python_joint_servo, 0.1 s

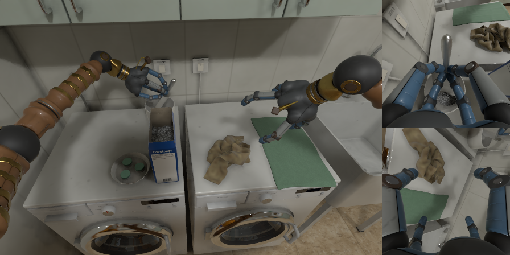R joints 82 83 -76 133 78 -72 72, 622 -329 272, 54 24 -81, 81 -42 42, 176, tips 0 -98 179, 98 0 179, 0 98 179, -98 0 179. L joints 27 75 -70 56 -70 69 -119, 914 47 194, 12 -78 -62, -78 -46 43, 5, tips 0 17 177, 20 -1 178, 2 -8 178, -9 2 178. Torso joints 312. Camera 120 -9 711, 72 -7 -69, -9 -100 0
right.servo_j([1.438, 1.448, -1.331, 2.327, 1.359, -1.260, 1.263])
right.gripper.move(0.176)
right.move_thumb(0.000, -0.098, 0.179)
right.move_index(0.098, 0.000, 0.179)
right.move_middle(0.000, 0.098, 0.179)
right.move_ring(-0.098, 0.000, 0.179)
left.servo_j([0.476, 1.305, -1.221, 0.986, -1.216, 1.208, -2.072])
left.gripper.move(0.005)
left.move_thumb(0.000, 0.017, 0.177)
left.move_index(0.020, -0.001, 0.178)
left.move_middle(0.002, -0.008, 0.178)
left.move_ring(-0.009, 0.002, 0.178)
torso.move(0.312)

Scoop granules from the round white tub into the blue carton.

right.move_thumb(0.000, -0.098, 0.178)
left.servo_j([0.517, 1.350, -1.273, 1.145, -1.310, 1.157, -2.021])
left.gripper.move(0.000)
left.move_thumb(0.000, 0.007, 0.172)
left.move_index(0.003, 0.000, 0.168)
left.move_middle(0.000, 0.011, 0.166)
left.move_ring(0.011, 0.000, 0.165)
